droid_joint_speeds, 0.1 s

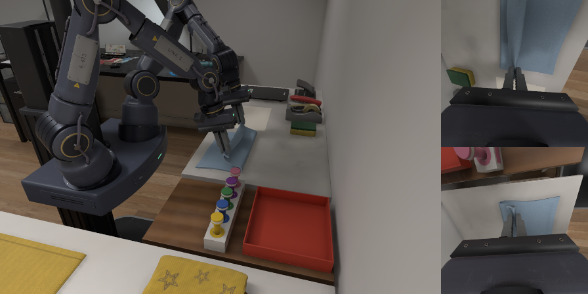R joints -59 40 -28 106 -14 37 137, 433 14 69, 28 -1 -96, -96 3 -28, 6. L joints 47 26 60 119 -62 50 -44, 438 229 69, 28 -1 -96, -96 2 -28, 4. Torso joints 430. Base. Camera 623 -733 529, -23 83 -51, 97 26 -1

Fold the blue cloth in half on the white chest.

[-0.49, 0.13, -0.27, 0.54, -0.17, -0.65, 0.51, 0.99, 0.13, -0.25, -0.20, 0.66, -0.68, -0.70, 0.69, 1.00, 0.014, 0.000, 0.000, 0.00]
